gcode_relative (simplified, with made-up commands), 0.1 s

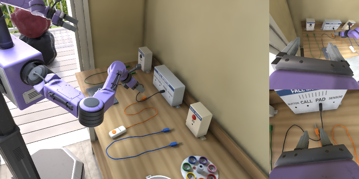R 506 -423 89, 62 -23 -75, -35 -94 0, 40. L 447 30 341, 64 -58 -50, -67 -74 0, 94. Camera -265 -1040 852, 60 51 -62, 66 -75 2

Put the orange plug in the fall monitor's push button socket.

T1 G91 G1 X1.1 Y-0.2 Z-0.7 A0.0 B0.0 C0.5 S39.8
